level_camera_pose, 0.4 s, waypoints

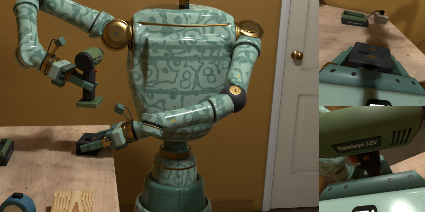R -198 286 1318, 91 40 -12, -11 -6 -99, 40. L -207 473 1332, -94 33 11, 11 1 99, 102. Camera 499, 1 25 97, 100 -3 0
R451572579591540488489494401040 L448618583406533511511501599102

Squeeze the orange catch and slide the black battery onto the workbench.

R451571580591540487488495401030 L448618583406534511512500599110
